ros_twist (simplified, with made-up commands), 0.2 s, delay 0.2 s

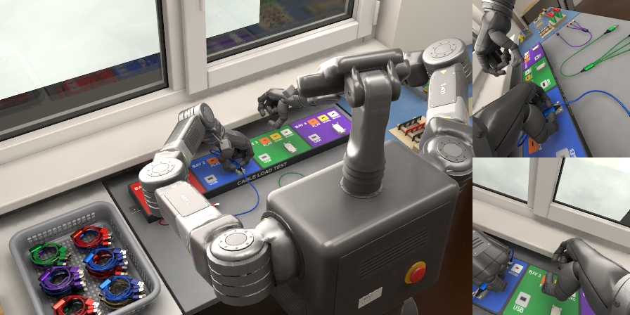R 609 -216 107, 14 40 -91, 99 -1 14, 13, tips 17 27 106, 17 67 107, 7 43 74, -10 41 66, -22 39 60. L 554 -92 34, -6 0 -100, -4 100 0, 2, tips 18 -34 106, 18 -56 108, 6 -45 62, -10 -42 56, -22 -42 51. Base. Camera -482 551 1160, 64 -39 -67, -52 -85 0

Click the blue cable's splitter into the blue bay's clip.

right_twist: {linear: {x: 0.000, y: 0.000, z: 0.000}, angular: {x: 0.00, y: 0.00, z: 0.00}}
right_gripper: {position: 0.013}
right_thumb: {thumb_x: 0.000, thumb_y: 0.000, thumb_z: 0.000}
right_index: {index_x: 0.000, index_y: 0.000, index_z: 0.000}
right_middle: {middle_x: 0.000, middle_y: 0.000, middle_z: 0.000}
right_ring: {ring_x: 0.000, ring_y: 0.000, ring_z: 0.000}
right_little: {little_x: 0.000, little_y: 0.000, little_z: 0.000}
left_twist: {linear: {x: 0.000, y: 0.000, z: 0.000}, angular: {x: 0.00, y: 0.00, z: 0.00}}
left_gripper: {position: 0.000}
left_thumb: {thumb_x: 0.000, thumb_y: 0.000, thumb_z: 0.000}
left_index: {index_x: 0.000, index_y: 0.000, index_z: 0.000}
left_middle: {middle_x: 0.000, middle_y: 0.000, middle_z: 0.000}
left_ring: {ring_x: 0.000, ring_y: 0.000, ring_z: 0.000}
left_little: {little_x: 0.000, little_y: 0.000, little_z: 0.000}
cmd_vel: {linear: {x: 0.000, y: 0.000}, angular: {z: 0.00}}
